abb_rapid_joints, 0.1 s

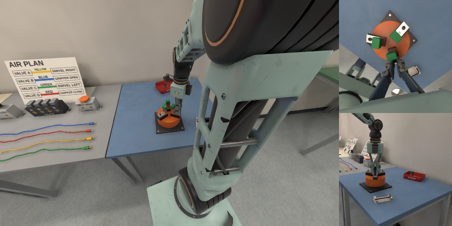R joints -4 3 -17 120 1 57 -61, 383 -80 944, 0 0 -100, 73 -68 0, 9. Torso joints 255. Base. Camera -5 109 1390, 64 -22 -74, -33 -94 0
MoveAbsJ [-4.1,3.0,-17.3,120.5,0.9,56.9,-60.7], vmax, fine, tool0;
g_MoveTo 8.6;
Set_torso [255.2];
Set_base [0.0,0.0,0.0];

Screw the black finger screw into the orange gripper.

MoveAbsJ [-4.7,3.0,-18.0,120.5,1.2,56.9,-34.8], vmax, fine, tool0;
g_MoveTo 0.0;
